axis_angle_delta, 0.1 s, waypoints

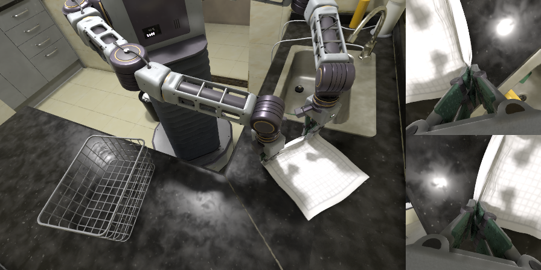R 656 167 792, -3 14 -99, 99 17 0, 3. L 628 351 792, 1 0 -100, -98 -18 -1, 3. Camera 951 -80 1408, -61 10 -78, 34 93 -14

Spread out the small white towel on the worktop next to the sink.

right position: 0.0 -1.6 5.2; rotation: 0.31 -0.24 -0.92 6.1; gripper: 0.0
left position: 1.9 -1.4 5.3; rotation: 0.05 -0.25 -0.97 5.8; gripper: 0.0
